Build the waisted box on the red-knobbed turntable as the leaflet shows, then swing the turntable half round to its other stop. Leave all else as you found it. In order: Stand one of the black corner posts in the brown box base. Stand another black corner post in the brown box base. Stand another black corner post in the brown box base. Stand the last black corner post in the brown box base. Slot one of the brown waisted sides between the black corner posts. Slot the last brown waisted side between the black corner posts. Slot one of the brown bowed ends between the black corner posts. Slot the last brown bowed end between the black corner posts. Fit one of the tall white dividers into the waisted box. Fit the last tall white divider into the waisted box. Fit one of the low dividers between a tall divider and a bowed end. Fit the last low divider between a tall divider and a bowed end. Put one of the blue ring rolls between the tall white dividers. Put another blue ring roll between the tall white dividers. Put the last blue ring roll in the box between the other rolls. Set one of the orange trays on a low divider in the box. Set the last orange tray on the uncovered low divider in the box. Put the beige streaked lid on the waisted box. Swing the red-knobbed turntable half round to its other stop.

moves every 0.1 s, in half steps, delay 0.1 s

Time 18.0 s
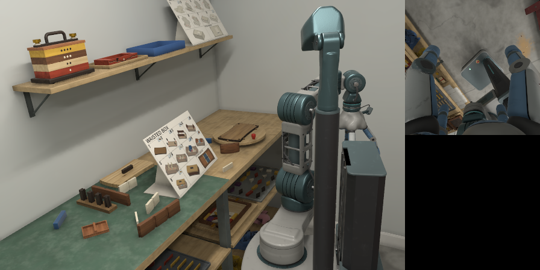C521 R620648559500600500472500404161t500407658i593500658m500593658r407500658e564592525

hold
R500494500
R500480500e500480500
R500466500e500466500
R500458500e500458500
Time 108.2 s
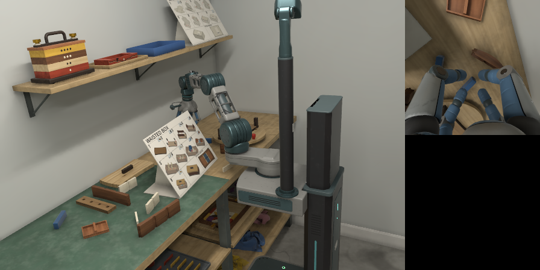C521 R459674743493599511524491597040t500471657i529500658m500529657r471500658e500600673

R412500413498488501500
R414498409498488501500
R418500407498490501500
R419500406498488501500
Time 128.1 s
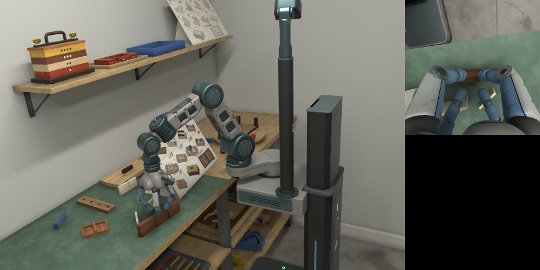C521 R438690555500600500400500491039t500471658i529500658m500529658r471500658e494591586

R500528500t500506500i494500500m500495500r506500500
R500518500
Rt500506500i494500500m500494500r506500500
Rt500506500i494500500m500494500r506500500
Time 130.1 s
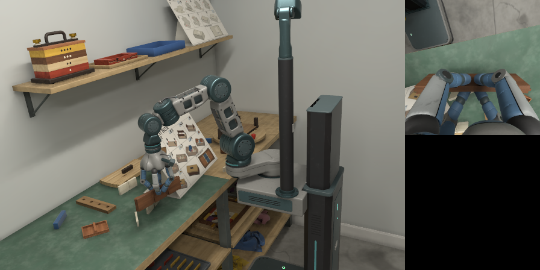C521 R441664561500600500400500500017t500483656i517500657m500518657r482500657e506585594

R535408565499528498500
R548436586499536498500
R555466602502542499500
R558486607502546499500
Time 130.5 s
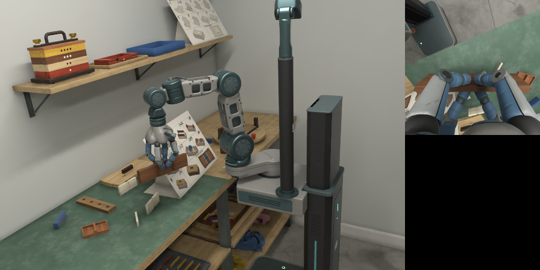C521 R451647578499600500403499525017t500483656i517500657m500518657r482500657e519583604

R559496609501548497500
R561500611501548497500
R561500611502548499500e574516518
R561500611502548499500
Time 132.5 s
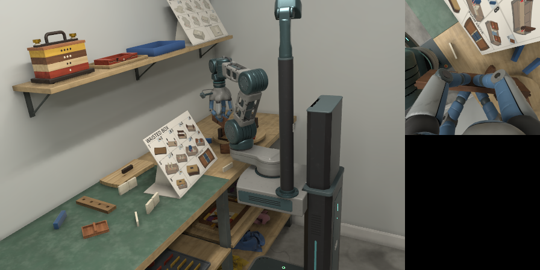C521 R513646690500600500537500593020t500482656i515500655m500521657r483500656e540587626

R559500609500546500500
R559500609502546499500
R562500610503546501500
R561498611503546501500
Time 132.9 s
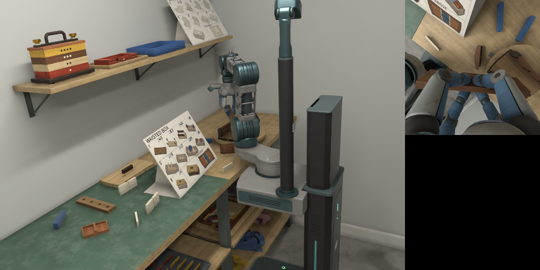C521 R526647713500600499565501576020t500482656i515500655m500521657r483500656e537583645

R561500611502548499500
R559506609502548499500
R557518606502546499500
R553540599503542501500
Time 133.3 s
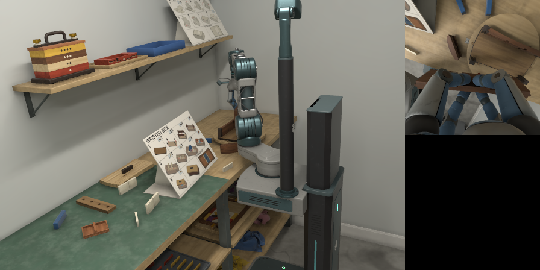C521 R540648738500600499589500546020t500482656i515500655m500521657r483500656e540584667

R547562588503538501500
R537574569502530499500
R526574550502522499500
R513562529504512500500
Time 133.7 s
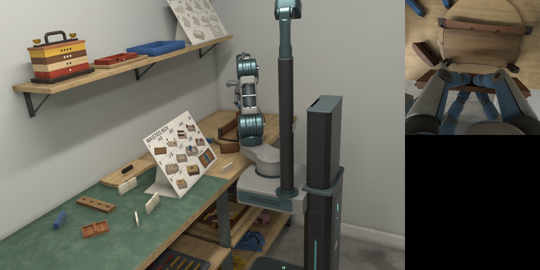C521 R548661752500600499596501527020t500482656i515500655m500521657r483500656e544589683

R506544513504506500500
R502522503502502499500
hold
R500500500
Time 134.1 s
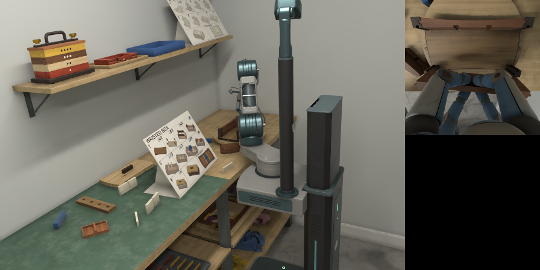C521 R549669755500600500597500522020t500482656i515500655m500521657r483500656e544590685

hold
hold
R497500499499494498500
R493502500495490496500
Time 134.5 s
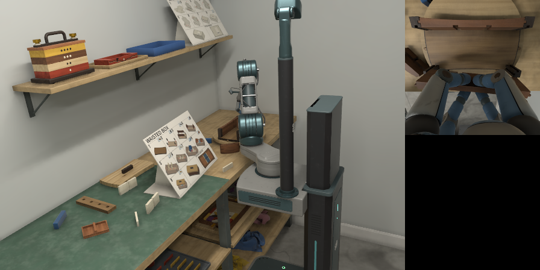C521 R549669755500600500597500523020t500482656i515500655m500521657r483500656e544590685

R491504501492486495500
R493504500495486496500
R497502499496492498500
hold
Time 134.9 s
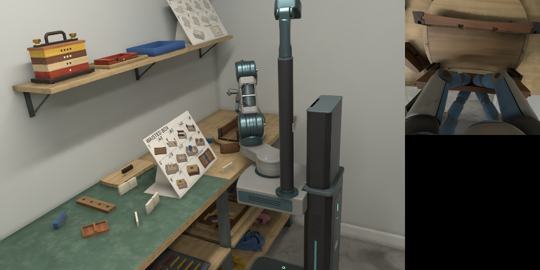C521 R548670755503600496595498532020t500482656i515500655m500521657r483500656e542591687

hold
hold
hold
hold
R500500500502500499500
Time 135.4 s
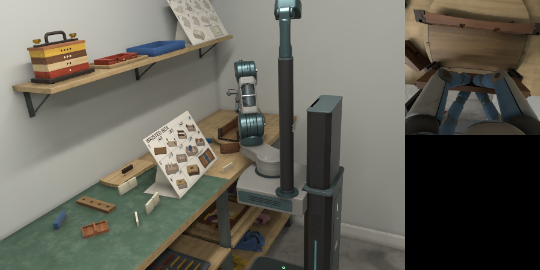C521 R548670755504600496595498532020t500482656i515500655m500521657r483500656e542592687

R500504500
R500508500
R500510500
R500510500
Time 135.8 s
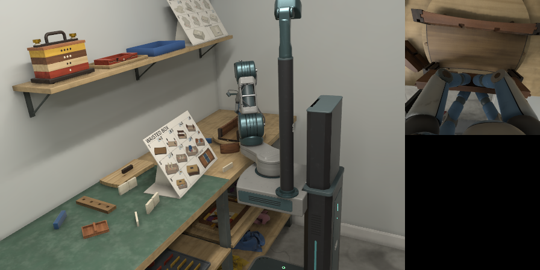C521 R548672755504600496595497532020t500482656i515500655m500521657r483500656e542592687

R500510500
R500512500
R502510499
R502510499
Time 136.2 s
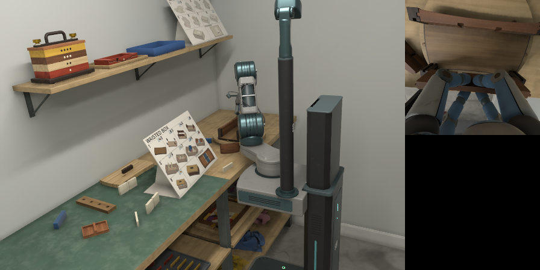C521 R548674755504600496595497532020t500482656i515500655m500521657r483500656e542592688

R500510500
R500510500
R499510498
R499510498
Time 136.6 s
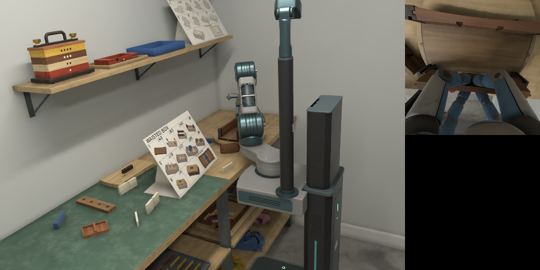C521 R548676755504600496595497532020t500482656i515500655m500521657r483500656e542592688

R500510500
R500510500
R500510500
R500510500
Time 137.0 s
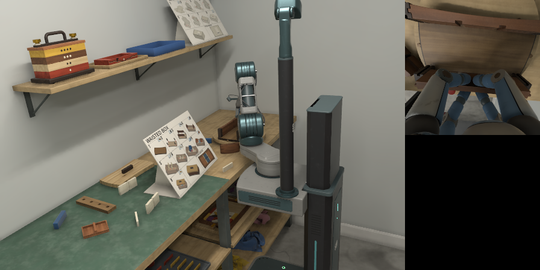C521 R548679755504600496595497532020t500482656i515500655m500521657r483500656e542593689

R500512500
R500512500
R500510500
R500510500
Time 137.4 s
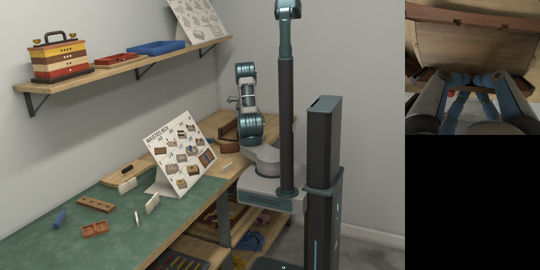C521 R548681755504600496595497532020t500482656i515500655m500521657r483500656e542593689

R499510498
R500510500
R500510500
R502510499
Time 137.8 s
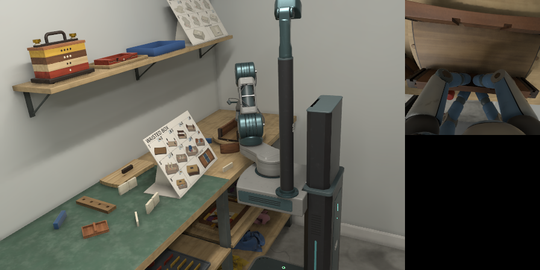C521 R548684755504600496595497532020t500482656i515500655m500521657r483500656e542594690

R500508500
R500504500
hold
hold
R500500500
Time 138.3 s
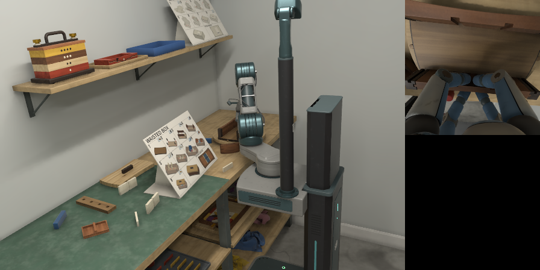C521 R548684755504600496595497532020t500482656i515500655m500521657r483500656e542594690

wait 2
R500500500
Rt500518490i475500484m500471483r527500483
Rt500503499i495500498m500495498r505500498
Rt500498500i502500500m500502500r498500500
Rt500497500i504500500m500503500r497500500
Rt500494500i507500500m500505500r494500500
Rt500493500i509500500m500505499r493500499
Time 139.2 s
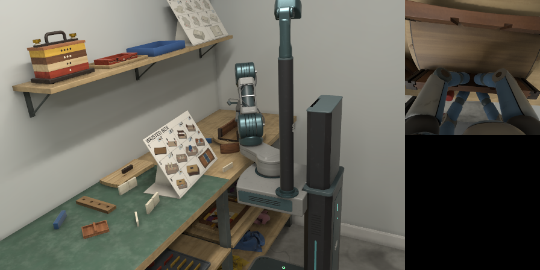C521 R548684755504600496595497532029t500477657i520500656m500526658r478500657e542594690

Rt500493501i509500501r494500500
Rt500497501i505500501m500501500r497500500
R500490500t500500501m500499500
R500468500i500500501
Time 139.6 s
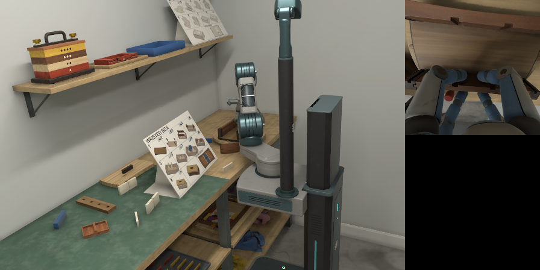C521 R548683755504600496595497532038t500472658i527500657m500528657r473500657e542594690

R493448488499494498500t500494500i506500501m500505500r493500501
R477444462497484495500m500506500
R456456436493474493500
R441474414489466490500i503500500r498500500
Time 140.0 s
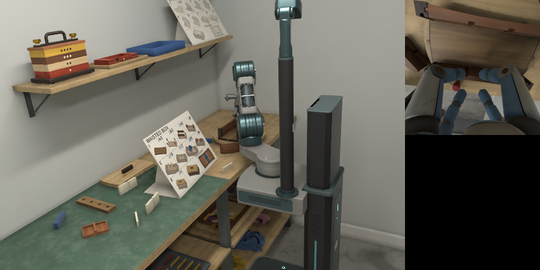C521 R543673748507600495591496542048t500466658i532500658m500533657r467500658e538589682

R432490401486460488500
R430502397486456488500
R432510401486458488500
R441522412485464491500
